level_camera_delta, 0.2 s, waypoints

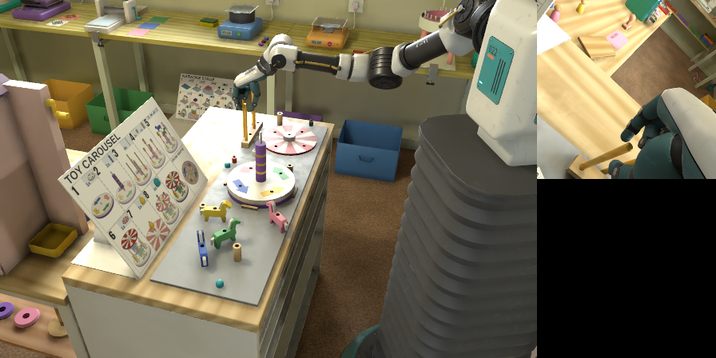R -73 695 1378, -4 100 0, -99 -4 12, 12, tips 15 27 124, 15 66 125, 6 44 74, -10 40 66, -21 39 59. Base. Camera 1652, 0 58 81, 100 0 0

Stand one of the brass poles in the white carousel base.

R500499500500500500493t500505500i500496500m500500499l501500500 B500500500
